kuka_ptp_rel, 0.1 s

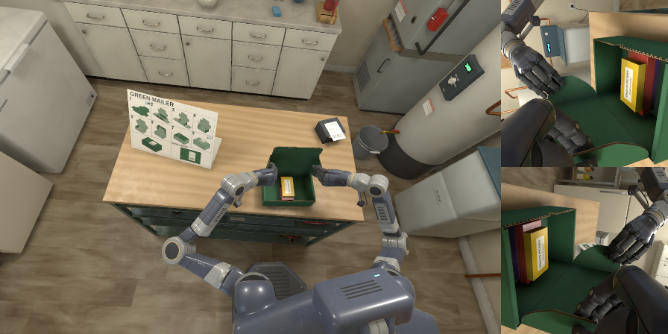R joints 47 64 -51 100 87 -71 -86, 549 -118 1060, 78 22 -59, -27 96 0, 0, tips 16 40 122, 22 51 125, 3 52 124, -12 53 120, -28 87 110. L joints 55 76 -66 100 99 -56 -86, 550 119 1060, 79 -21 -58, 26 97 1, 0, tips 16 -39 122, 21 -51 125, 4 -51 124, -13 -51 121, -28 -52 109. Torso joints 520. Base. Camera 108 287 1972, 45 -9 -89, -3 -100 9

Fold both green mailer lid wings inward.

R: PTP_REL {A1 -0.16, A2 -0.66, A3 -1.40, A4 3.16, A5 -5.43, A6 1.56, A7 5.95}
L: PTP_REL {A1 0.15, A2 0.54, A3 -1.61, A4 2.95, A5 -6.10, A6 2.38, A7 7.88}
